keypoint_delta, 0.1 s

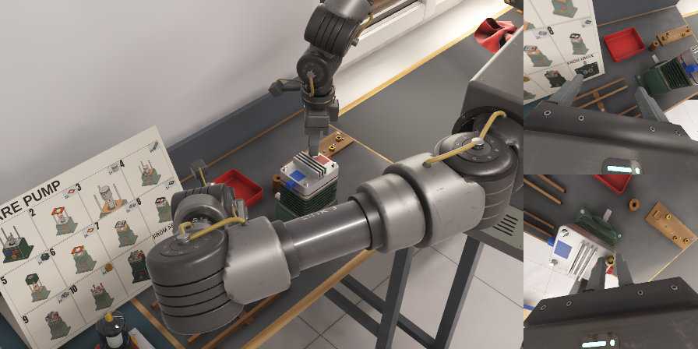R 115 912 1093, 0 100 0, 2 0 100, 19. L -91 931 897, -10 75 66, 99 0 15, 94. Camera 1128, 0 67 74, 100 0 0

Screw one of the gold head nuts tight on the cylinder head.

R500500500519500504479500494 L500500500
